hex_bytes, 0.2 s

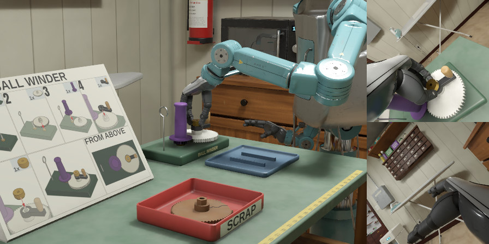R 293 525 2186, -87 -5 -50, -46 -29 84, 96, tips 15 -12 123, 21 106 124, 4 106 125. L 37 337 1509, 0 100 -1, 82 0 -58, 18, tips 14 -31 124, 22 -66 125, 4 -61 124. Base. Camera 1270, 0 22 98, 100 0 0

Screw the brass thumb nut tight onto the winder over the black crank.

8008008008008008000008008008008008008008008008007FB7FB7FE7F77ECC92F85800800800800800800800800800800800800
